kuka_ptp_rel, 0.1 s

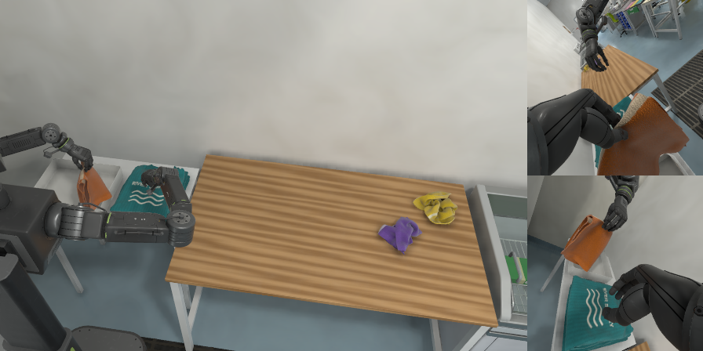R joints 38 76 -51 110 -76 39 141, 474 -264 313, 12 17 -98, 56 80 21, 22, tips 13 22 104, 18 57 105, 3 57 105, -10 57 102, -24 59 92. L joints 73 31 -77 91 97 -62 -37, 508 14 336, 0 -2 -100, 0 100 -2, 4, tips 14 -24 105, 18 -40 105, 7 -41 105, -10 -39 103, -23 -40 92. Torso joints 911. Base. Camera -668 -851 1651, 69 7 -72, 13 -99 3

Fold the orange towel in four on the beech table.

R: PTP_REL {A1 -0.08, A2 0.15, A3 0.02, A4 0.11, A5 0.11, A6 -0.10, A7 -0.08}
R: GRIP(22.6)
L: PTP_REL {A1 0.03, A2 0.03, A3 -0.02, A4 0.17, A5 -0.08, A6 0.03, A7 0.16}
L: GRIP(0.0)
SET_base({forward 21.5, left 6.6, turn_left 0.06})
